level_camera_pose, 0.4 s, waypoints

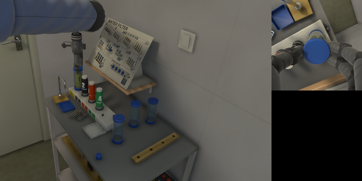R -301 620 1276, 0 100 1, -13 -1 99, 48, tips 0 -38 176, 15 33 178, -15 32 178. Base. Camera 814, 4 51 86, 100 -8 0
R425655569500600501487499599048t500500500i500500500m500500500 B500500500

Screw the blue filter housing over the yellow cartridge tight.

R425654569500600501547499588035t500504499i500497499m500497499
